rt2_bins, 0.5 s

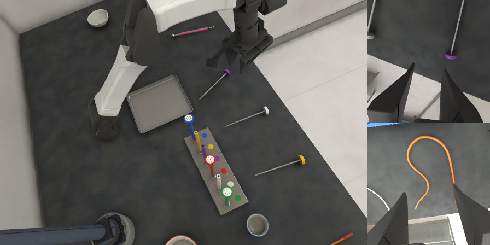R 397 -294 117, 0 2 -100, -3 100 2, 75. L 492 279 88, 10 -3 -99, -24 97 -5, 46. Camera 243 -157 723, 5 47 -88, 91 -38 -14

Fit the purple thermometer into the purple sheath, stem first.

0 128 128 128 128 128 128 0 123 162 104 131 152 153 98
